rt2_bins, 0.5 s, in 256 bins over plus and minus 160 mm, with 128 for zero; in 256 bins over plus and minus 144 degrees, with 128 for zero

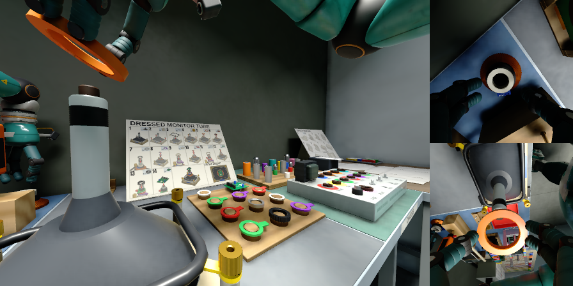R 339 88 289, -12 45 -88, -97 -26 0, 64, tips 0 -41 145, 12 41 147, -12 41 147. L 634 466 88, 0 1 -100, -31 -95 -1, 54, tips 0 36 145, 12 -35 147, -12 -35 147. Base. Head -7 2. Camera 183 -11 196, 99 -12 -4, -12 -99 0

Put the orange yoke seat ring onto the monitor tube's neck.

0 132 127 111 128 128 128 155 128 128 128 128 128 128 128 128 128 128 128 128 128 128 128 146 128 128 128 128 128 128 128 128 128 128 128 128 128 128
